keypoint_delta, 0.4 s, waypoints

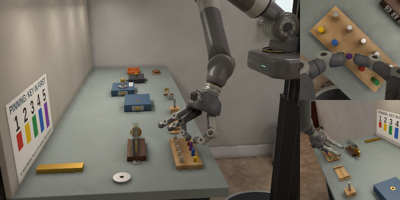R 129 454 975, -41 86 -32, -69 -6 72, 11, tips 0 -19 157, 30 123 159, 0 15 159, -30 124 157. Base. Camera 504, -1 30 95, 100 3 0

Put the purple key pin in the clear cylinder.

R500506500497500503503500496t500502501i500502498m500499500r500500500
